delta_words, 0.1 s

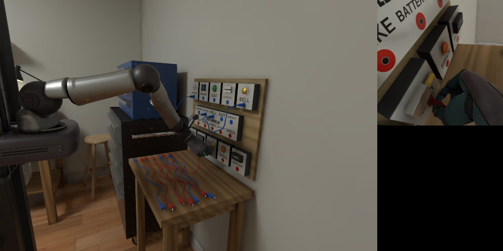R 118 369 959, 49 67 56, 56 25 -79, 0, tips 15 38 123, 16 59 125, 7 45 63, -10 43 56, -22 42 51. Base. Camera 456, 1 23 97, 100 -4 0

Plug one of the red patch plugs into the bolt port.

R right 1 away 1 tipaway 0 open 1t500506498i501493498m500500500r500499500l501499501 B500500500
